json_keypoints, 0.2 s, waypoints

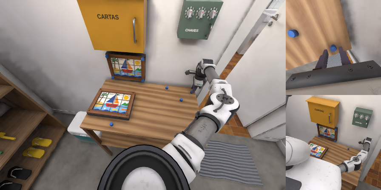R 824 -372 36, 2 -1 -100, 97 -26 2, 34. Base. Camera 248 1 635, 65 1 -76, 2 -100 0
{"arm": {"points": [821.9, -371.0, 155.9, 797.7, -364.7, 35.5, 849.8, -378.6, 36.4]}, "base": [0.0, 0.0, 0.000]}

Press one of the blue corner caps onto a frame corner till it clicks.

{"arm": {"points": [821.7, -371.2, 140.9, 797.7, -365.0, 20.5, 849.7, -379.0, 21.5]}}
